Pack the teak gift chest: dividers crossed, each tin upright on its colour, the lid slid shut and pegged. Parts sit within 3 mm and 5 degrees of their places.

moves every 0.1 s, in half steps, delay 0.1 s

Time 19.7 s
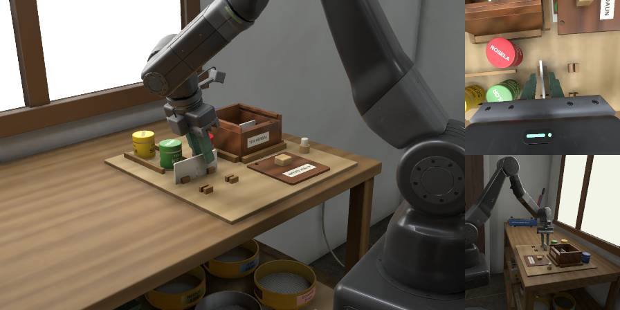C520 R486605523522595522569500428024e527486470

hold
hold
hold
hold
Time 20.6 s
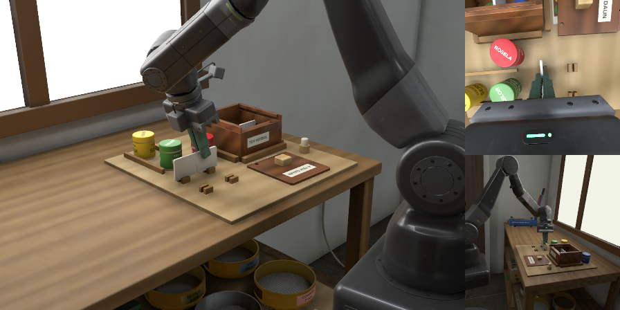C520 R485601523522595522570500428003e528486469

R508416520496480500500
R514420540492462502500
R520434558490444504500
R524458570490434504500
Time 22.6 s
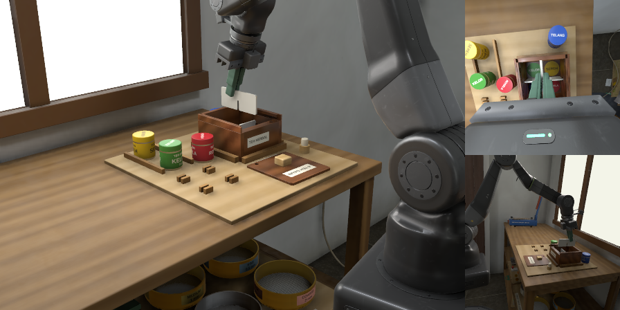C520 R499582568479595523572500570003e549481484

R502536500
R502538500
R502536500
R502528500
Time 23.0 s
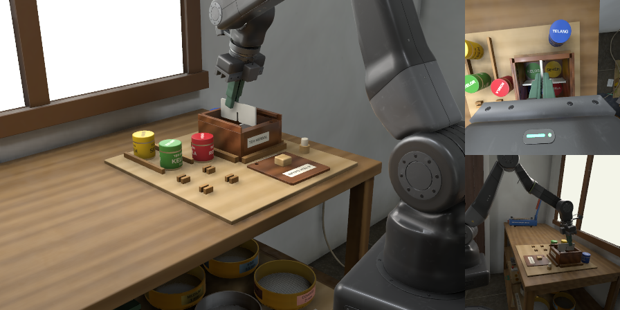C520 R499590568479595523572500570003e547483487

R502516500
R504506502
R506504502
hold
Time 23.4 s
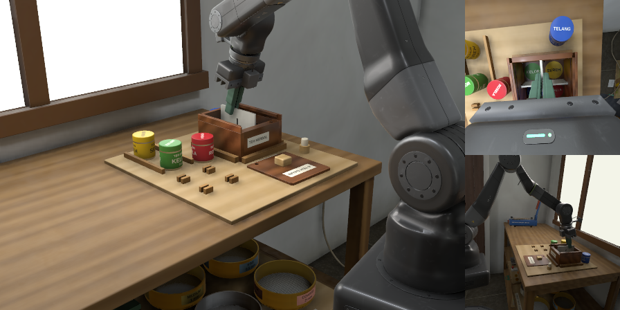C520 R499593568479595523572500570003e546484488

R504504504
R504502504
R504502502
R502506500
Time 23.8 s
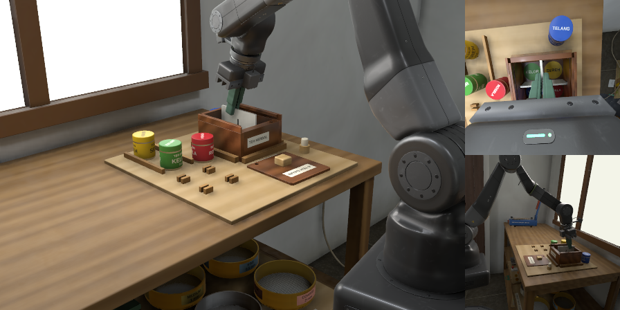C520 R499593568479595522572500570003e546484489

R502510500
hold
R502504500
hold
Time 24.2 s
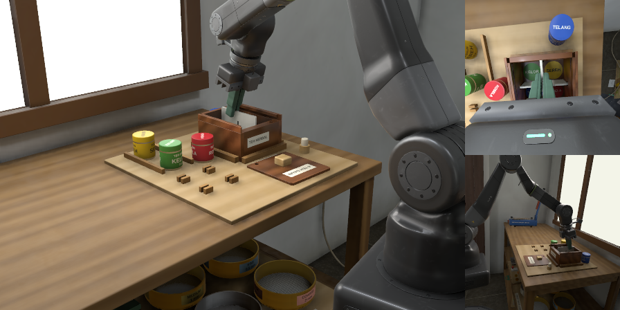C520 R499594568479595523572500569003e546485489

hold
R502510502
R502518500
R502520500
R502520500
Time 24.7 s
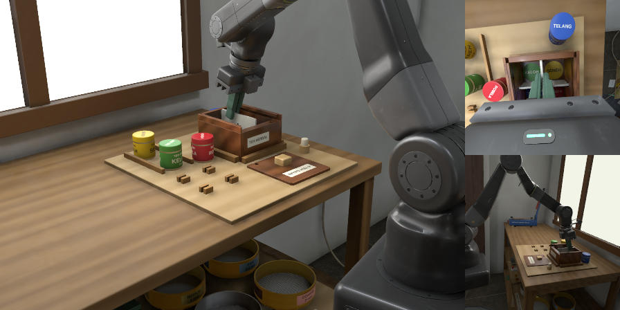C520 R499596568479595523572500569003e545485490

R502524502
R502526502
R504522500
R504516500
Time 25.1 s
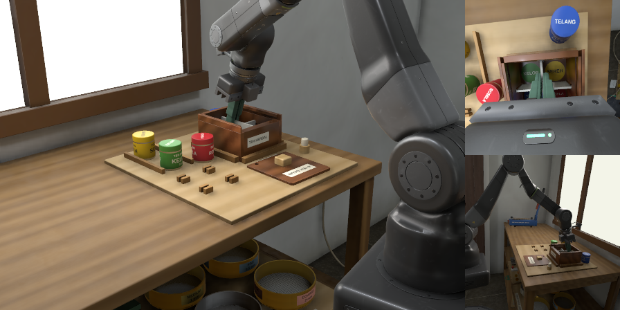C520 R499601568479595523572500569003e543487492

hold
hold
R502502502498500500517
hold
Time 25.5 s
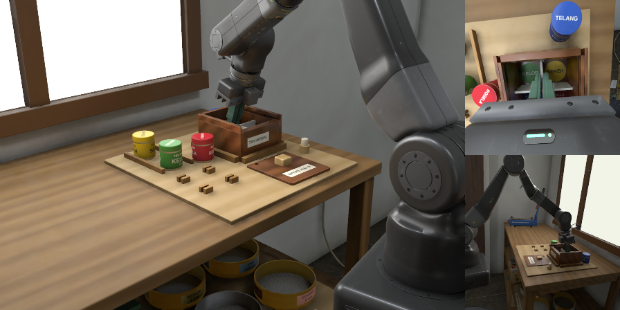C520 R499603568479595523572500570003e543487492

hold
hold
hold
hold
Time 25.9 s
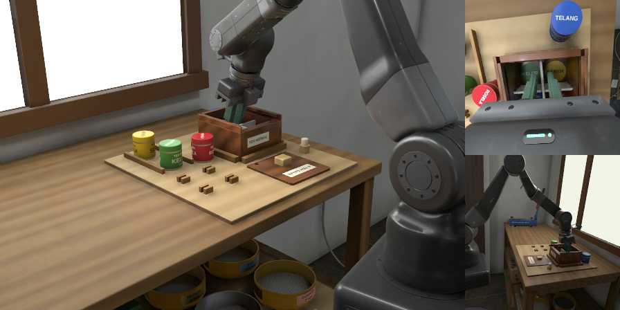C520 R499603568479595522572500569020e543488493

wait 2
R502470500
R502438500
R502420500
R496422498500504502540
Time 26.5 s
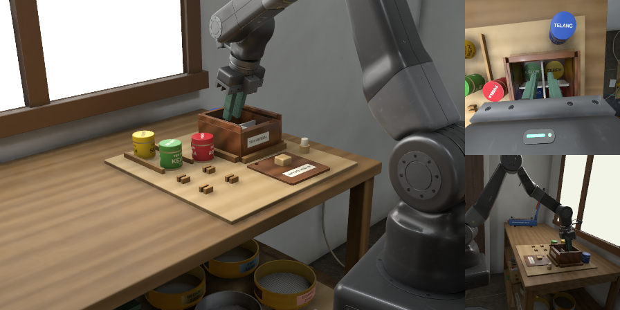C520 R499596568479595522572500570020e545485490

R462446486498518506540
R426474472496532510540
R408494462492538510540
R406498460490540508528
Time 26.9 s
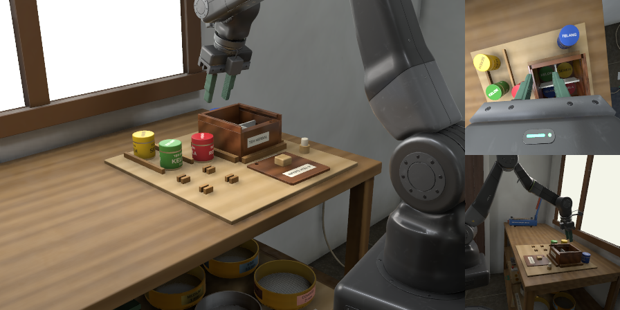C520 R488584563478595524582505557049e545482484

R408502458484542504500
R408504456480542498500
R408504456474542492500
R412508456472542486500
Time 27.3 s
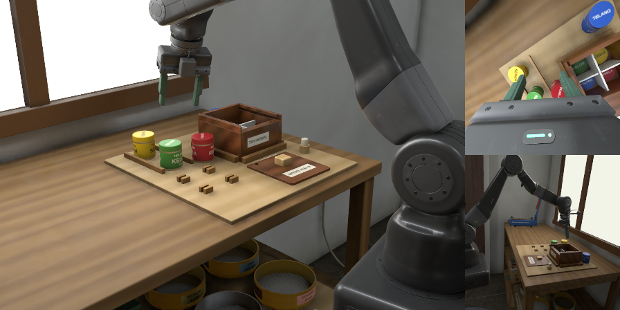C520 R470584555483597519594511531066e534487482

R422530458472538482500
R434552464476532484500
R460562480486520490500
R486558492494508496500
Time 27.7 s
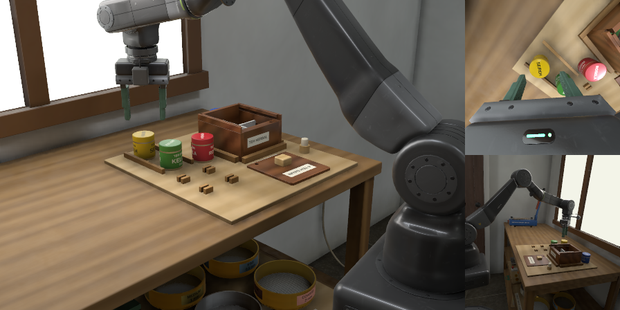C520 R450591546499600501600501500066e517500486

R500534498
R502512500
hold
hold
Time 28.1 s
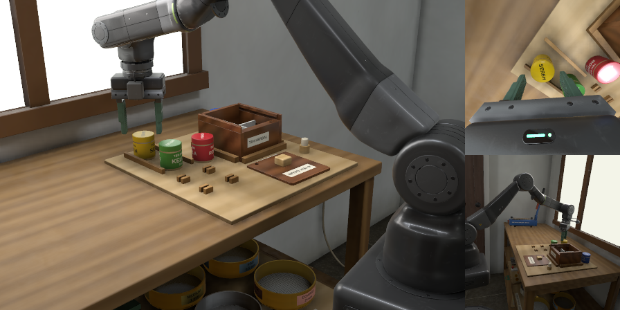C520 R449598545500600500600500498066e513504488

R504514500
R504526500500500500477
R504520500
hold
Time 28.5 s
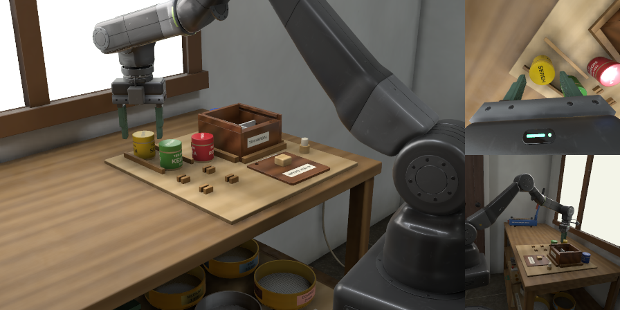C520 R449601545500600500600500498066e513505488

R504500502
hold
hold
R502502500
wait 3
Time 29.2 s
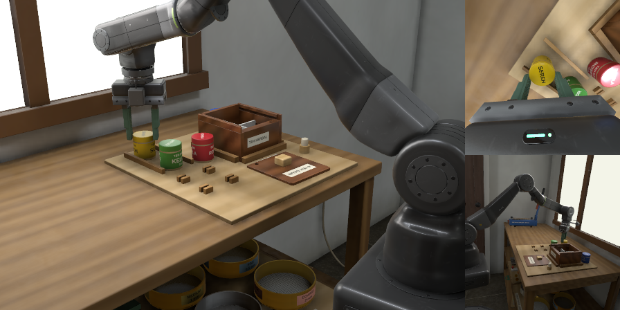C520 R450601545500600500600500498047e512505488

R502470500
R506438502
R516416508
R528412514
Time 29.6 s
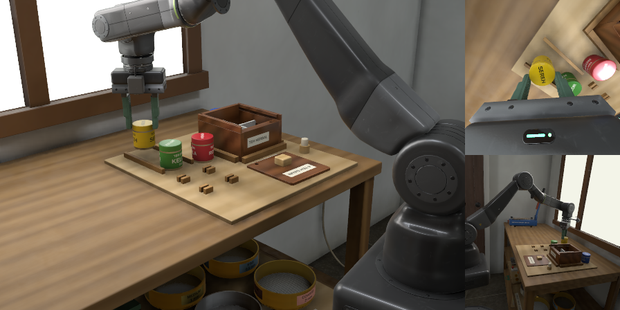C520 R450594545500600500600500498047e514503487

R548422524
R566438534
R580462542
R588480544
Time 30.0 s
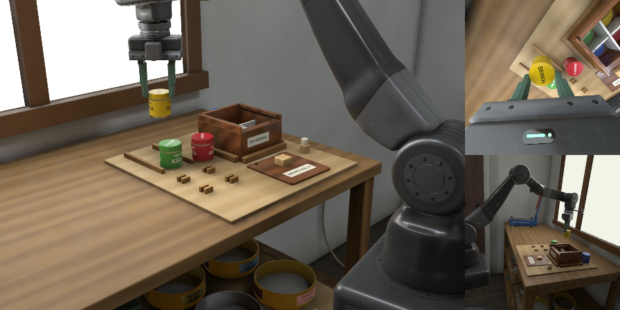C520 R459578550500600500600500498047e523496487

R590494546
R592498546
R592502546
R590500546
